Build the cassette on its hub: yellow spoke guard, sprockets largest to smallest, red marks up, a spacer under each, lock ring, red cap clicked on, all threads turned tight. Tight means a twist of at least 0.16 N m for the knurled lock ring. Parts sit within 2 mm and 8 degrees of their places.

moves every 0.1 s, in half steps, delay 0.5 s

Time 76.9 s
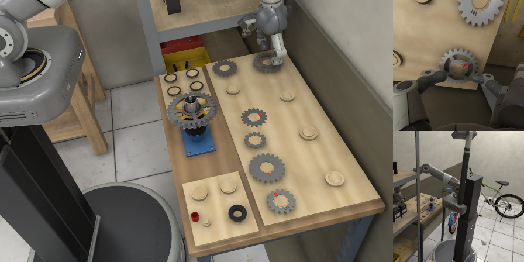C546 R539680497500600500471500596046t500464658i530625657m500534660r470624657e473554450

R500506500
hold
Rt500503500m500496500
Rm500495500
Rt500503500
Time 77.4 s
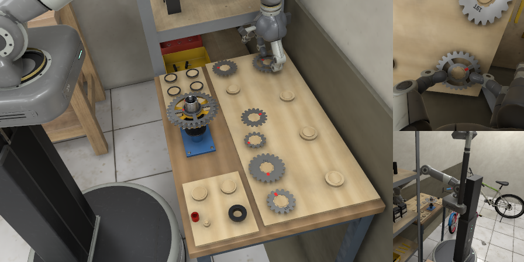C546 R538686497499600500470500595046t500464658i530625657m500534660r470625657e474558451

Rm500499500
Rt500503500i500498502m500497499r500497502
Rt500504499i500493506m500495498r500493506
Rr500493506
R498496500t500504499i500492506r500492506
R498490500i500492506r500492506
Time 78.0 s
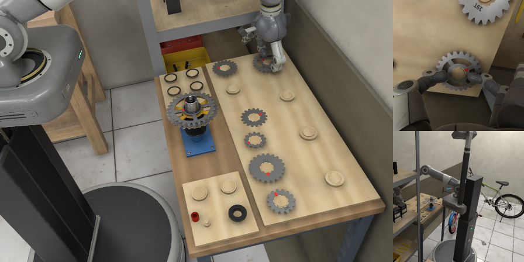C546 R538686497500600500470500595040t500466658i530625657m500530660r470625657e474558451

R500480500i500492506r500492506
R500472500i500492505r500492505
R500470500i500492505r500492505
R500476500i500494504r500492505
R500486498i500493504r500493504
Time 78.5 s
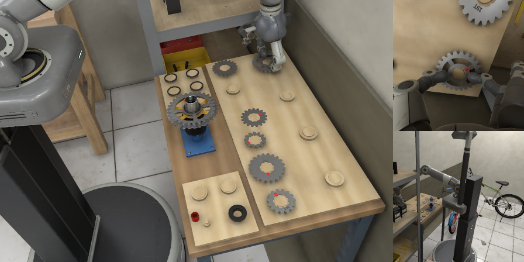C546 R538686497500600500470500595040t500467658i530617664m500530660r470616664e474558451

hold
Ri500497501r500496502
Ri500498501
hold
R497502490500498498500
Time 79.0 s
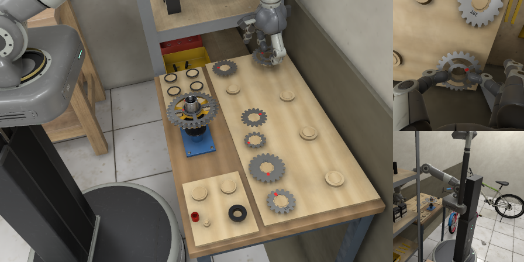C546 R538679497500600500470500595040t500467658i530606671m500530660r470605671e473554450

R490502477500494498500
R479498457500488500500
R469492438500484500500
R454478423500478500500
R441464413500472500500
R435454410500470500500
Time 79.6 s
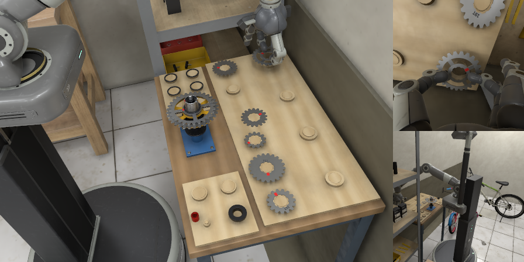C546 R538679495500600500469500595040t500467658i530601674m500530660r470600674e472553449

R433448414500470502500
R433444418500470502500
R433442418498472502500
R431440418498472502500
R430440420500470502500
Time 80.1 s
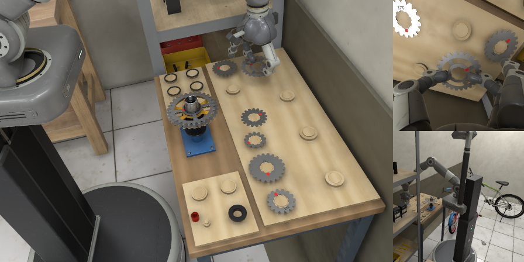C546 R526674476501600500449500586040t500467658i530600674m500530660r470600674e468538437

R430440420500470502500
R430444420498472502500
R430448420498472502500
R430456420498472502500
R436478424500476504500
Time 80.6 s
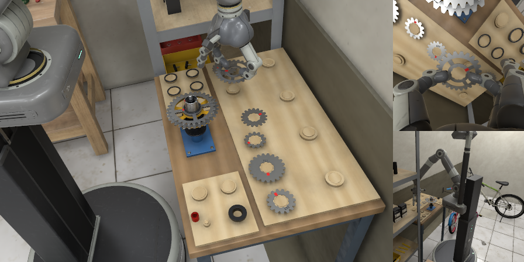C546 R507658453502600500427501568040t500467658i530600674m500530660r470600674e452516419

R445500438500482504500
R464522460500488502500
R480536478
R493532491
R498520498
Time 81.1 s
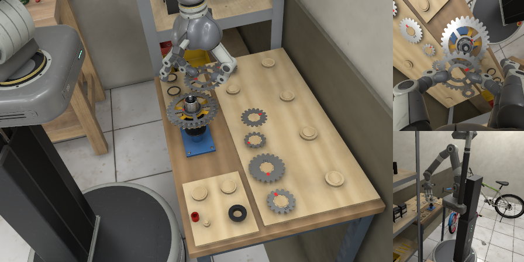C546 R487644431503600500411502546040t500467658i530600674m500530660r470600674e427501408

R500508500
R500502500
hold
hold
hold
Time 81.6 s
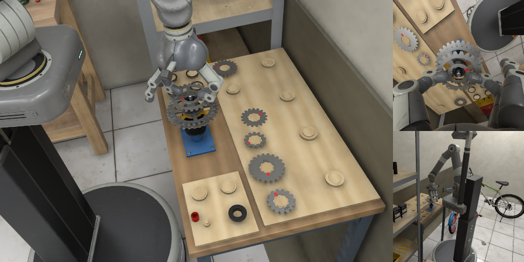C546 R480651423501600500408501539040t500467658i530600674m500530660r470600674e425500404

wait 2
R500500500
R500502500500498500500
R500504500
R500504500
hold
R500500500
hold
R500502502
